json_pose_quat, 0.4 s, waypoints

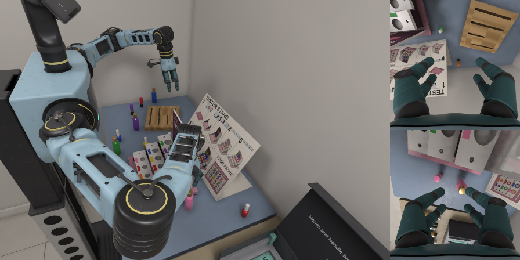R 360 -244 159, 0 1 -100, 96 27 0, 36, tips 18 -26 131, 19 26 131, -19 26 131, -19 -26 131. L 454 219 312, 15 -2 -99, 10 99 0, 74, tips 18 45 131, 19 -45 131, -19 -45 131, -19 46 131. Base. Camera 169 -678 767, 34 71 -61, 92 -38 7
{"right": {"position": [0.360, -0.244, 0.159], "rotation": [0.003, -0.604, -0.797, -0.004], "gripper": 0.036, "thumb": [0.018, -0.026, 0.131], "index": [0.019, 0.026, 0.131], "middle": [-0.019, 0.026, 0.131], "ring": [-0.019, -0.026, 0.131]}, "left": {"position": [0.454, 0.219, 0.312], "rotation": [0.076, 0.051, 0.996, -0.005], "gripper": 0.074, "thumb": [0.018, 0.045, 0.131], "index": [0.019, -0.045, 0.131], "middle": [-0.019, -0.045, 0.131], "ring": [-0.019, 0.046, 0.131]}, "base": [0.000, 0.000, 0.000]}

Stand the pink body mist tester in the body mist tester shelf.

{"right": {"position": [0.379, -0.246, 0.125], "rotation": [-0.002, -0.590, -0.808, -0.001], "gripper": 0.035}, "left": {"position": [0.455, 0.220, 0.311]}, "base": [0.000, 0.000, -0.001]}
